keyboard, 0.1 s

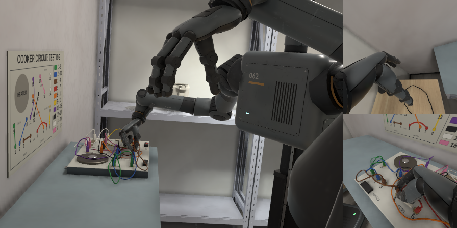R -130 406 1413, 32 85 -43, -90 13 -41, 0, tips 11 38 123, 24 55 125, 6 45 64, -14 42 57. L 30 51 562, 0 100 0, 84 0 55, 96, tips 17 13 122, 29 -106 123, 6 -107 125, -18 -107 121. Base. Camera 468, 1 17 99, 100 -8 0

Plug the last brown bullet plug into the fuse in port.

R> f2
